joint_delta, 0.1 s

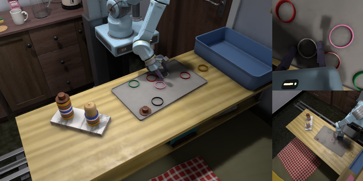R joints -16 50 -32 134 106 63 7, 511 -5 20, 50 33 -80, 55 -84 0, 63. Torso joints 541. Base. Camera 1245 -585 775, -64 37 -68, 51 86 -2

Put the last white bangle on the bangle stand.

R500500500500500500500489 B500500500
